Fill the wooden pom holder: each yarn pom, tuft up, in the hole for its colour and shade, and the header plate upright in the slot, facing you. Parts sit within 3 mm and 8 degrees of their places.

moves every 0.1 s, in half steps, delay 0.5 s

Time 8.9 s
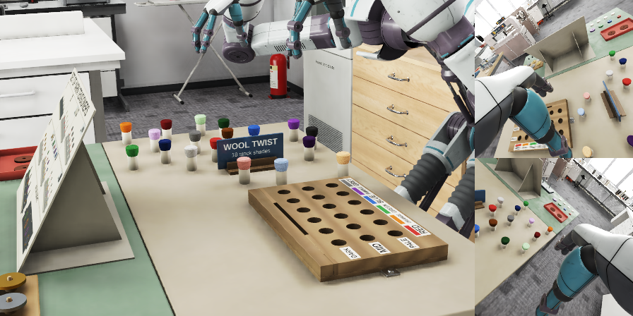C518 R489573754500600500417500445119t521486652i530630654m506630655e501587860 L543555617500600500583500555119t521513652i530370654m506370654e638585610

hold
B502502500
B508508500
B515517500
B522525500
B527530500
B529532500
B528532500
B525528500
B520522500
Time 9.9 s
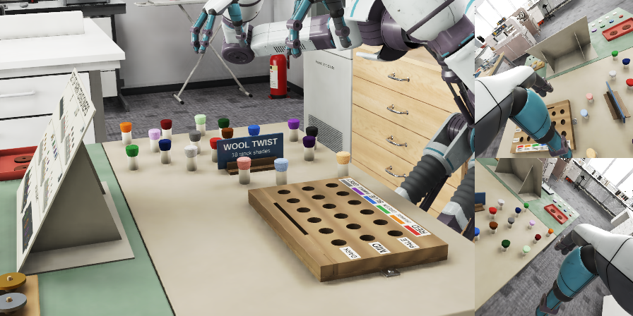C518 R488572749500600499417499445119t521486652i530630654m506630655e500587856 L542554612500600499583500555119t521514652i530370654m506370654e638585606

B513514500
hold
hold
hold
hold
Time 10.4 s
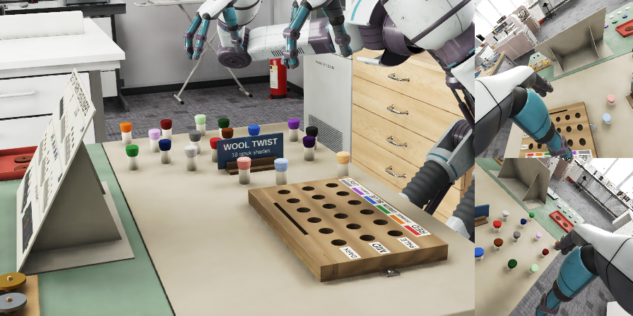C518 R485573727500600500417500445119t521486652i530630654m506630655e497587835 L539555590500600500583500555119t521513652i530370654m506370654e635585585

hold
hold
hold
hold
hold
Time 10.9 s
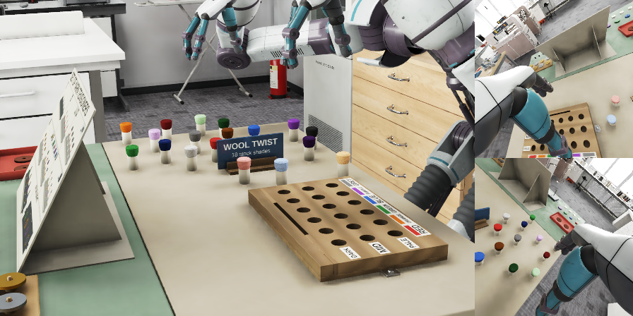C518 R485572725500600500417500445119t521486652i530630654m506630655e497587830 L539555588500600500583500555119t521514652i530370654m506370654e634585581

hold
hold
hold
Li501500500m501500500
Li503500500m502500500
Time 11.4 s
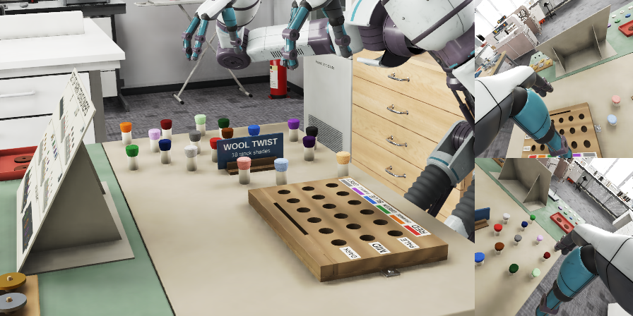C518 R485573724500600500417500445119t521486652i530630654m506630655e497587830 L539555587500600500583500555119t521514652i530370654m506370654e634585581

Lm503500500
Li503499500
hold
hold
hold
R501498503 Li500503501
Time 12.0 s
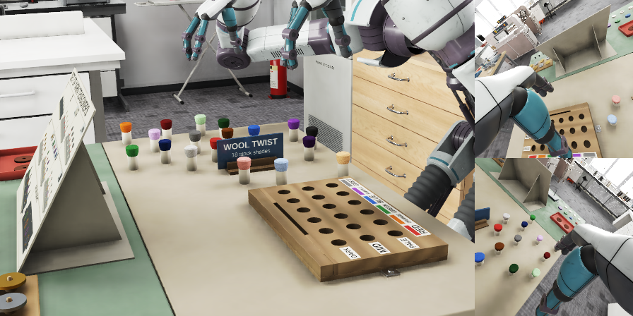C518 R485573724500600500417500445119t521486652i530630654m506630655e497587830 L539555587500600500583500555119t521514652i532371654m507370654e634585581

R509492516e509480527 Lt500497501i500506501m500504500
R519482533e518458552 Lt500493501i500509501m500507500
R531472553e531440575 Lt500490501i500510500m500510500
R539466565e538444582 Lt500489501i500510500m500511500
R541462575e544456580 Lt500490500i500510500m500511500
R543460577 Lt500489500i500511500m500511500
R542458579 Lt500489500i500511500m500511500
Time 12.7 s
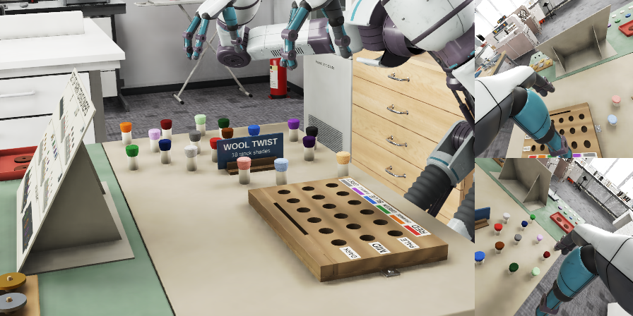C518 R486572726500600500417500445119t521486652i530630654m506630655e497586832 L539555587500600500583500555119t521512652i534375655m509372654e634585581

R544458580 Lt500489500i500511500m500511500
R543460577 Lt500489500i500511500m500511500
R541462570 Lt500490500i500511500m500511500
R533468558 Lt500491500i500511500m500512500
R523476544 Lt500491500i500505500m500512500
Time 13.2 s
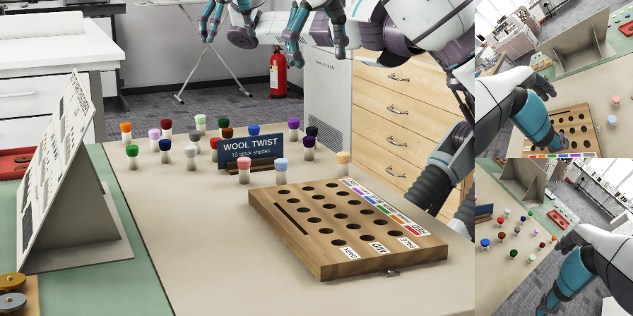C518 R497562745499600500417499445119t521486652i530630654m506630655e509572855 L539555587500600500583500555082t522494653i534393655m509390654e634585581

R512488524 Lt500491500i500505500m500505500
R505496509 Lt500497500i500503500m500504500
R500500500 Lt500497500
hold
Lt500493499i500504499m500504499
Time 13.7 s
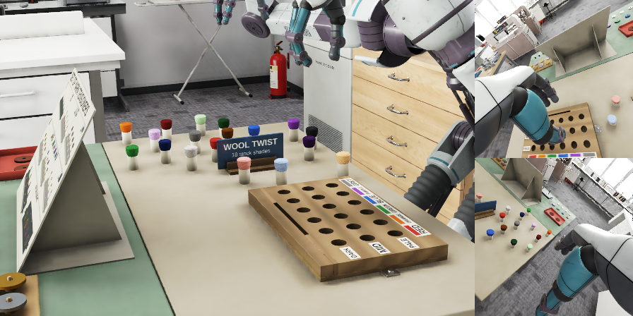C518 R506554761499600499417499445119t521486652i530630654m506630655e521567868 L539555587500600500583500555053t522480653i534408655m509406655e634585581

Lt500498500i500501500m501500500
L499500502500502500500t500499500
L488506508499508497500i500498500m500498500e496496500
L471518519498522495500i500499500e496492500
L453530533498536493500e494488500
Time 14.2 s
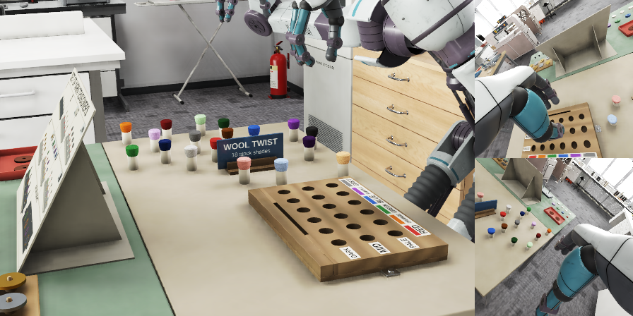C518 R507553763500600500417500445119t521486652i530630654m506630655e523565871 L539555587500600500583500555041t522474653i534412655m509412654e634585581

L437540544497550492500e491482501
L427550555498560493500e489480500
L424560562500566494500e487474501
L423568564504566495500e487476501
L425568563506564500500e491474501
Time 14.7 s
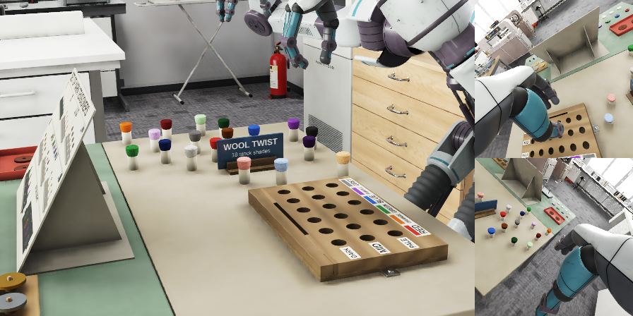C518 R507552763500600500417500445119t521486652i530630654m506630655e523566871 L535557590503600498589498546039t521472653i534412654m509412654e633585581

L432568557509560506500e491476501
L442562548510552508500e496478500
L451556537510542508500e496482500
L460544525509530510500e498484499
L470534516507520509500e503492499
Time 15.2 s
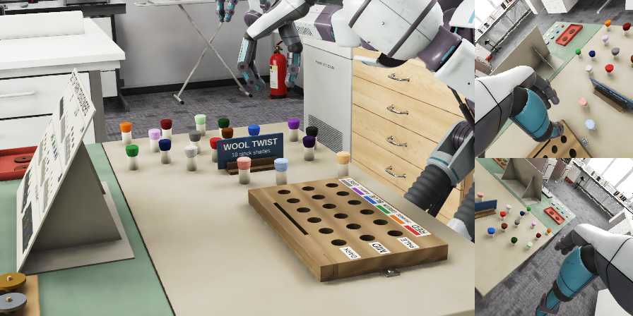C518 R507553763500600500417500445119t521486652i530630654m506630655e523566871 L517572604509599494599491494039t521472653i534412655m509412654e630579581

L484518509506512507500e503494499
L494508504503506503500e500498500
Le503500499
hold
hold
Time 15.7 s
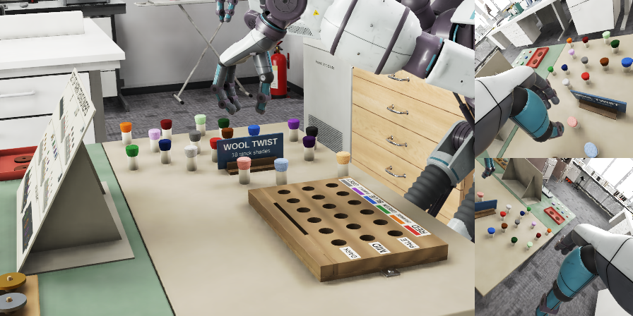C518 R507553763500600500417500445119t521486652i530630654m506630655e523566871 L503586615502600498590497457039t521472653i534412655m509412654e627573581

L499498502
L501504503
L501532503
L500564500
L500580500
L498576499e516532498
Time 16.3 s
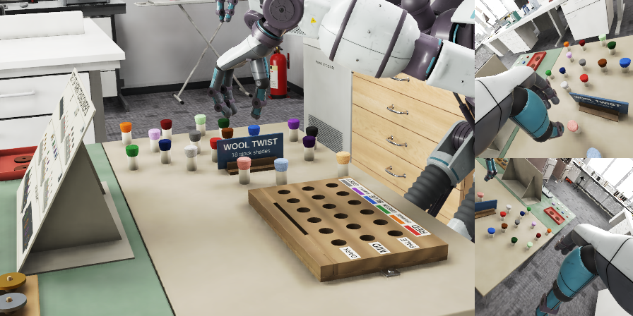C518 R507553763500600500417500445119t521486652i530630654m506630655e523566871 L502588616500600500588500453039t521472653i534412655m509412654e627572581

L500562500e513524499
L500546500e509516499
L500524500e504510500
hold
L500500500
